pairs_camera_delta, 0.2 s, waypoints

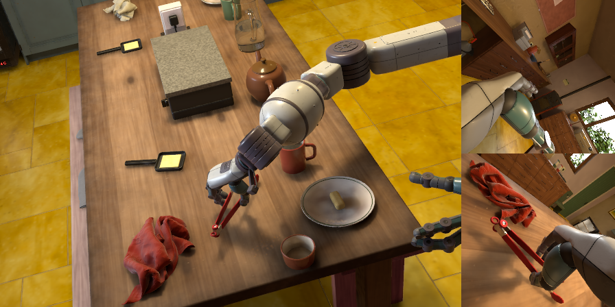R 6 127 1634, 22 60 77, -94 -7 33, 37, tips 22 29 153, 30 86 155, 6 88 154. L 365 101 1148, -98 0 22, 15 -73 67, 119, tips 21 13 152, 30 -130 154, 6 -130 154. Camera 1153, -15 -77 -62

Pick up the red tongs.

R: position x=+40 y=-46 z=-50 rotation rx=-11.8 ry=-2.6 rz=-1.2 grip=-17 thumb thumb_x=-1 thumb_y=+5 thumb_z=-1 index index_x=+0 index_y=-3 index_z=-1 middle middle_x=+0 middle_y=-2 middle_z=+0 | L: position x=+1 y=+0 z=+0
